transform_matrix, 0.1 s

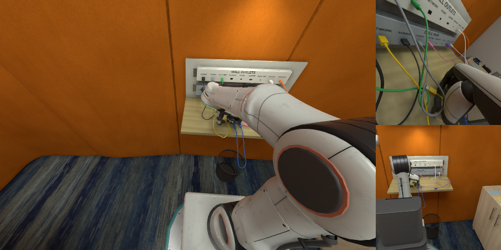R 539 -29 877, 5 -2 -100, 44 -90 4, 4, tips 24 48 154, 26 85 157, 9 61 105, -14 57 94, -30 56 85. Base. Camera 19 162 1418, 67 4 -74, 7 -100 0
matrix: 0.896 0.442 0.050 0.539 0.443 -0.896 -0.018 -0.029 0.037 0.039 -0.999 0.877; gripper: 0.004; thumb: 0.024 0.048 0.154; index: 0.026 0.085 0.157; middle: 0.009 0.061 0.105; ring: -0.014 0.057 0.094; little: -0.030 0.056 0.085
base: 0.000 0.000 0.000

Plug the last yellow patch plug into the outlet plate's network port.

matrix: 0.895 0.443 0.049 0.539 0.444 -0.896 -0.018 -0.029 0.036 0.038 -0.999 0.876; gripper: 0.000; thumb: 0.024 0.051 0.154; index: 0.026 0.082 0.157; little: -0.030 0.056 0.084
